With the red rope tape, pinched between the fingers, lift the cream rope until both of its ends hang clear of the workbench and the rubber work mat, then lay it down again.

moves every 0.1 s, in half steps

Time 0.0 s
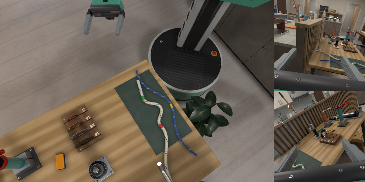C569 R477648360485514402405527518110e508685492 L630635300423507437437503577110e756638374

R500498502 L500498502
R507498492502496502500
R516500480507492505500
R529502463514486509500
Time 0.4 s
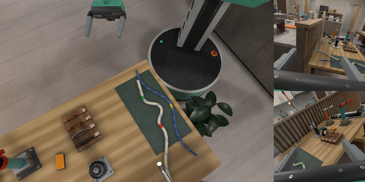C569 R479648357488517402404524515110e505684490 L630635300423507437437503577110e756638374

R538502449519480512496
R544502439523476513500
R548502436525476513491e393456433
R552504436525474513500e392444425
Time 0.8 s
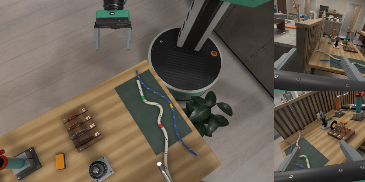C569 R488649345501531405401514504097e486678478 L630635300423507437437503577110e756638374

R552506436524474515492e397436420
R550508438524474515500e403430412
R550508438526474515491e412426404
R549510440525474513500e429432397
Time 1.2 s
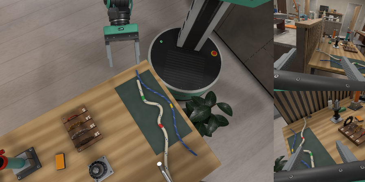C569 R500652330515551415401503484080e466664459 L630635300423507437437503577110e757638374

R545512443523474513500e458458390
R545514443523474513491e483490383
R549514440525474513500e501502371
R550518440525474513491
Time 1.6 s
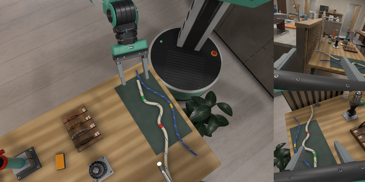C569 R510655317524567430406497466063e461659435 L630635300423507437437503577110e757638374

R551520442525474513500
R549524444523474513492
R545528445524474515500
R544532449526474515491
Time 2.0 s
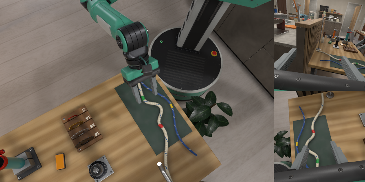C569 R520662305527581448415495448046e466659410 L630635300423507437437503577110e757638374

R545536451526474515500
R541544454523474513491
R538550457523474513500
R531554465521478514500
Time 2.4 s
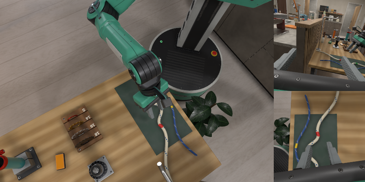C569 R528672295526592470427498431036e475658390 L630635300423507437437503577110e757638374

R525552474519482510500
R519546484512488508500
R512536489
R507524494
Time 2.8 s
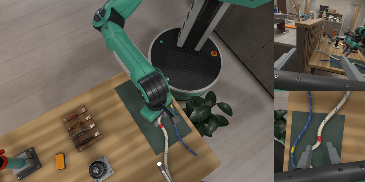C569 R532681291524595478433500426036e481658383 L630635300423507437437503577110e757638374

R502510500
hold
R498498502500500500500
hold
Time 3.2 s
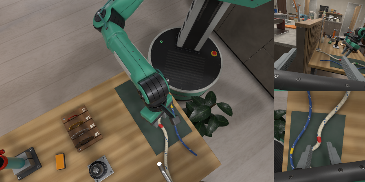C569 R532682291524595478432500426036e481658383 L630635300423507437437503577110e757638374

R502508500
R509528496
R513544495e520524498
R513548493
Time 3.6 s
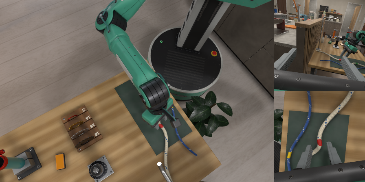C569 R534689290524595478432500426036e483661383 L630635300423507437437503577110e757638374

R511540494
R507526496
R503512497
hold
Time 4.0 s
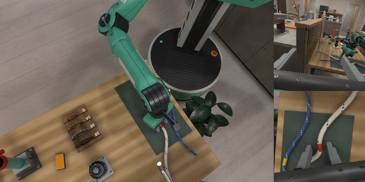C569 R536694288524595478432500426036e485663383 L630635300423507437437503577110e757638374

hold
R498498502500500500464
hold
hold
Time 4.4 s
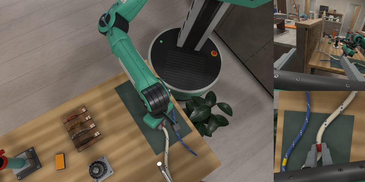C569 R536694288524595478432500426012e485663383 L630635300423507437437503577110e757638374

hold
hold
R500498502
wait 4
R499496504
hold
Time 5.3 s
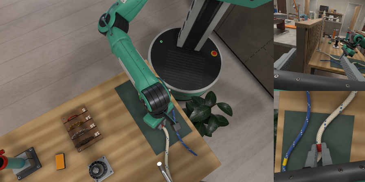C569 R536694289524595478432500426011e485663383 L630635300423507437437503577110e757638374

hold
hold
hold
R496480501
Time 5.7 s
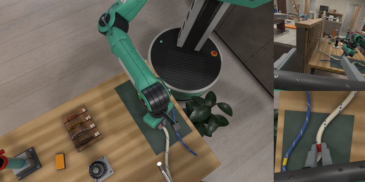C569 R536694289524595478432500426011e485663383 L630635300423507437437503577110e757638374

R492460500
R481434498
R469418497
R464404493
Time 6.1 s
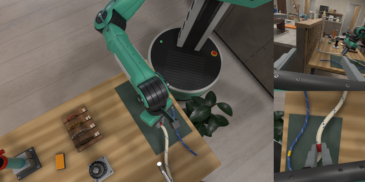C569 R531679288524595478432500426011e483658381 L630635300423507437437503577110e757638374

R466396495
R472392496e494452473
R479392498e500454471
R488390501e492438473
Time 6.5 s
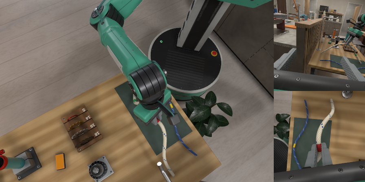C569 R526657286524595478432500426011e481647376 L630635300423507437437503577110e757638374

R492390500e477412478
R494396501e476406483
R497404503500500498500e481412488
R500418502e491432488
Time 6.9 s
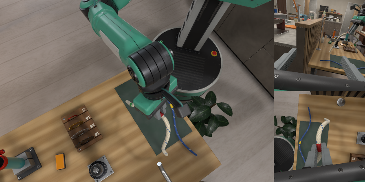C569 R525636286524595478432500426011e476629372 L630635300423507437437503577110e757637374

R500434502e496448491
R500452502e497458495
R501466504e497466497
R501482504e500484498
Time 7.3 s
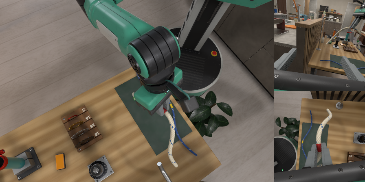C569 R525627286524595479432500426011e475619371 L630635300423507437437503577110e757638374

hold
hold
hold
hold
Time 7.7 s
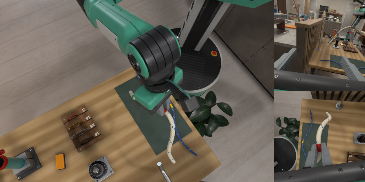C569 R525627286524595479432500426011e475619371 L630635300423507437437503577110e757638374

hold
hold
hold
hold
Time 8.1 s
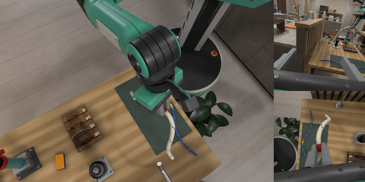C569 R525627286524595478432500426011e475619371 L630635300423507437437503577110e757638374

hold
hold
hold
hold
